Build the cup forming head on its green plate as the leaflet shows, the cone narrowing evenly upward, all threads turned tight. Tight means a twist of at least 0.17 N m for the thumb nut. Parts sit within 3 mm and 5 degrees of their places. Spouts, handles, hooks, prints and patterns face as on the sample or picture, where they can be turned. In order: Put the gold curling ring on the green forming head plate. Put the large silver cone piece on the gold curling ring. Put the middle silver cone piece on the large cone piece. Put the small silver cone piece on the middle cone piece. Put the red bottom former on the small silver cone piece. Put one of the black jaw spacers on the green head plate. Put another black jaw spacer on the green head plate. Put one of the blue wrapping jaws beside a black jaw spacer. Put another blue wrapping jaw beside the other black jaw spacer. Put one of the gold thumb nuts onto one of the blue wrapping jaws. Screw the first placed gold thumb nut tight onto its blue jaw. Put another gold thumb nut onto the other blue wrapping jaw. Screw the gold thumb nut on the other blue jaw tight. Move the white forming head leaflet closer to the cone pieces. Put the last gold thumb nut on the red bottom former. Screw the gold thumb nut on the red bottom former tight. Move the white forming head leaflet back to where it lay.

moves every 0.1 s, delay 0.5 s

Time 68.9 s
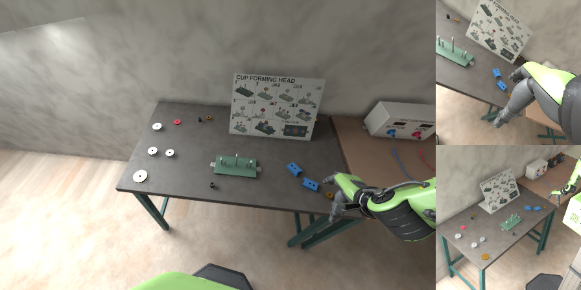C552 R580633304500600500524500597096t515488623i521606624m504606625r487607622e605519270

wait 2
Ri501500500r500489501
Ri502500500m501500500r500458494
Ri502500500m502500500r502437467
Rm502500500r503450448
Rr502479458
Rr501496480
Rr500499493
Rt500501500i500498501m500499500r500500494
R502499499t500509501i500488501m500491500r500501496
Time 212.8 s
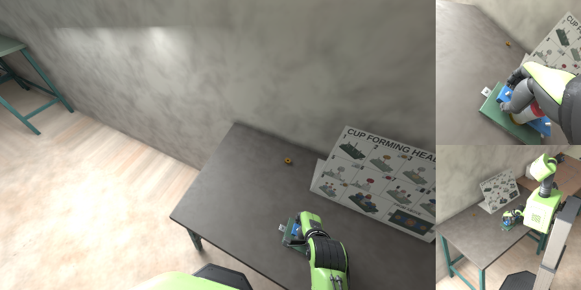C552 R569677294501600500538500592038t514519624i524573625m507572625r490543556e551635198

Rt501500500r500499505
Rr500499505
Rr500499504
hold
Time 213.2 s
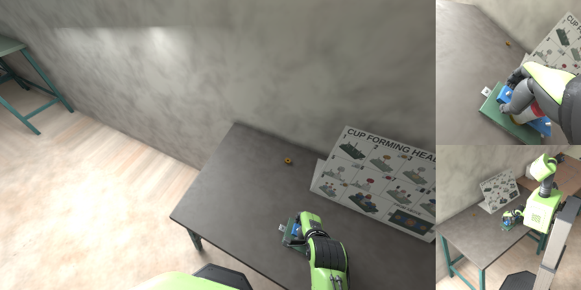C552 R569677294501600500538500592047t514515624i524578625m507577626r490542558e551635198

hold
R499494500500501500500
R499487500
R500480500500502500500
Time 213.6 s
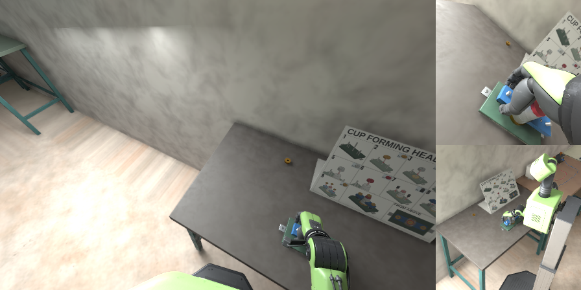C552 R569677294501600500538500592049t515515624i524578625m507579626r490541565e551635198

R500476500500502500500
R500478500500502500500
R500484500500502500500
R500492501
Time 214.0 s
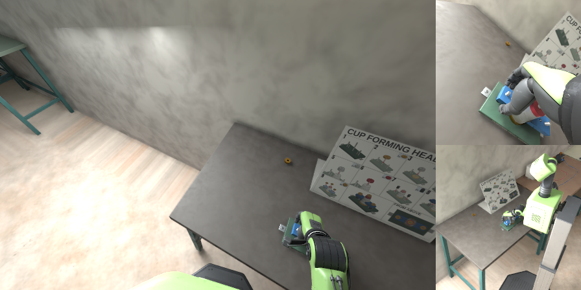C552 R569675294501600500539500592049t515515624i524578625m507579626r490540566e551635199

R500497501
R500500500500500500500
hold
hold
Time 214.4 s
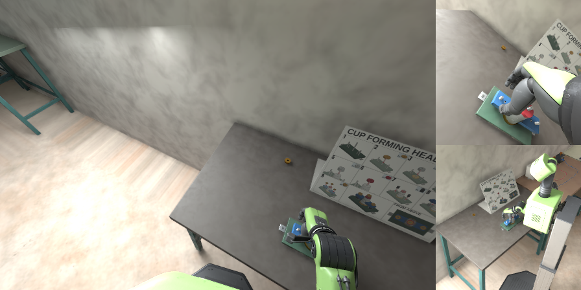C552 R569666294500600500541500591049t515515624i524578625m507579626r490540566e553635200

Rt500497501i499505501m499495498
Rt500489501i497513501m498479487
Rt500480500i495521500m499467468
Rt500478498i494520498m500473459
Rt500483498i494513497m501486468
Rm501499483
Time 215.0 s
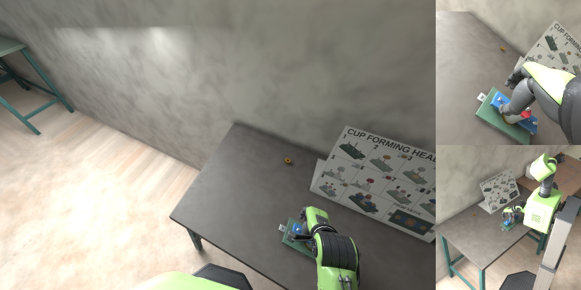C552 R569666294500600500542500591049t515514624i524580626m507578625r490540566e553635200

Rm500499492
Rm500500495
R499498500t500508501i500496501
R499491500500501500500t500517501i500489501
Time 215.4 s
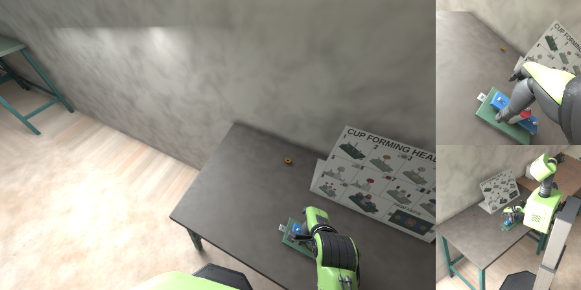C552 R569666294500600500542500591068t515491624i517603625m506544583r490540566e553635200

R501484502i500488501
R505482512500502500500t500512500i500487500
R509486523500503500500t500514500i500487500
R513500536t500515500i500487500
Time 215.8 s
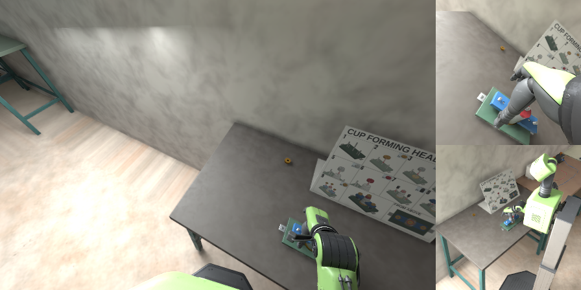C552 R569666294500600500542500591069t515490623i515604624m506544574r490540566e553635200

R516515544t500507500i500488500
R517523549500499499500t500503500i500495500
R517523550t500501500i500495500
R516522550500498500500t500502500
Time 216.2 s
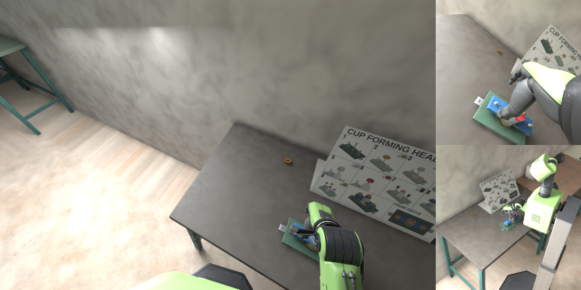C551 R571659299500600500544500590042t515508624i515587625m506544574r490540566e555637208

R514521551500498500500t501500500i500498500
R512519553501497500500t501507499i501492499m500500499r500500499
R510517553501497500500t500503500i500497500m501500500r499500500
R508514553501497500500t500510499i500491499m500500498r500500498
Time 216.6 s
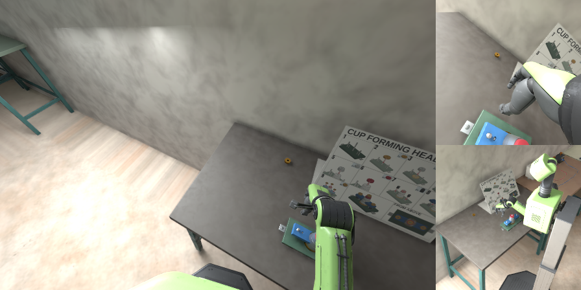C552 R577667318500600500544500590028t515517624i515576625m506544574r490540566e556638225

R505512553501496500500t499498501i499504501m500500501r500500501
R502508552501496500500i499505500
R499506549501495500500
R497502543501495500500t500498500i500502500
